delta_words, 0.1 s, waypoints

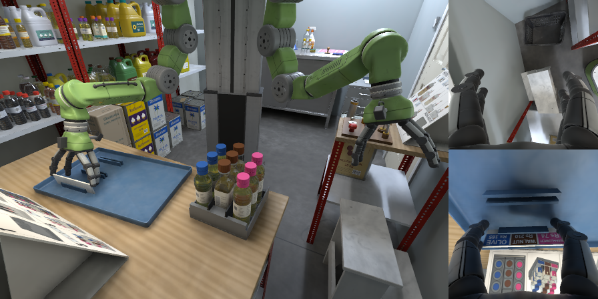R -467 437 558, -11 94 -32, 94 0 -34, 104, tips 19 -66 149, 18 55 151, -18 84 140, -18 -82 141. L 398 299 444, 19 91 -38, -68 40 61, 126, tips 18 74 147, 18 -74 147, -18 -74 147, -18 74 147. Base. Camera 472, 0 52 86, 100 1 0

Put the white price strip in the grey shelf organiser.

R up 5 cw 1 open 1t500500500i500500500m500488505r500512505 L right 0 B500500500
